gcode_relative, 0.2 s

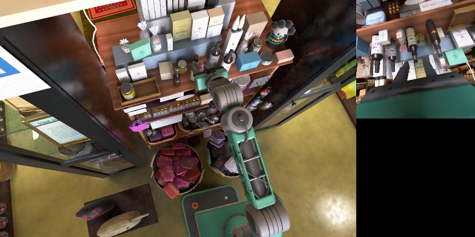R 744 58 171, 80 6 -60, -8 100 0, 42. Camera 310 253 950, 29 -8 -95, -22 -97 1

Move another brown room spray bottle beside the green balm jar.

G91 G1 X13.9 Y1.4 Z-10.6
